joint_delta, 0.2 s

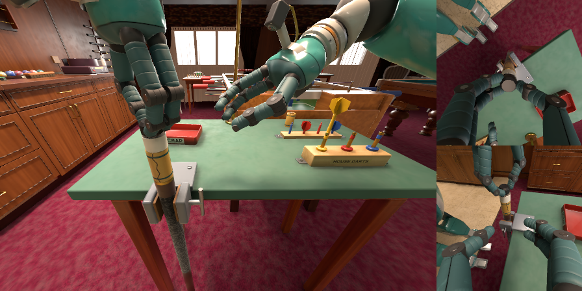R joints 48 49 -23 110 103 -75 42, 418 -68 158, -10 81 -57, 99 13 0, 49, tips 0 -34 145, 12 32 147, -12 32 147. L joints 97 46 -67 114 -88 93 131, 395 52 162, 1 0 -100, 74 68 0, 18, tips 0 18 144, 12 -17 145, -12 -15 145. Torso joints 459. Base. Head -8 30. Camera 196 -13 230, 86 -12 -49, -14 -99 0

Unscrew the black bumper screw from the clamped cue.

R499500500500500500499501t500499500i500500500m500500500 L506504491504503489772485t500470483i500524490m500520491 B500500500
